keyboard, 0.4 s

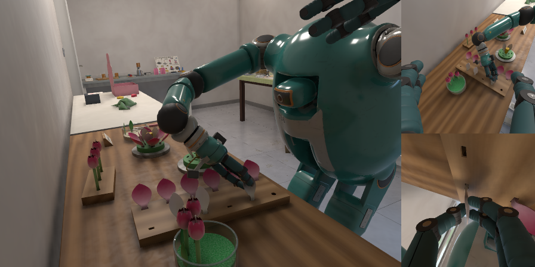R 93 316 582, 71 70 -6, -33 40 85, 0, tips 0 -8 146, 12 7 147, -12 6 147. L 176 -16 392, -76 50 42, 55 13 83, 126, tips 0 75 145, 12 -74 147, -12 -74 147. Base. Camera 1159, -2 31 95, 100 6 0

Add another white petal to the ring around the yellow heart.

R> r40 w2
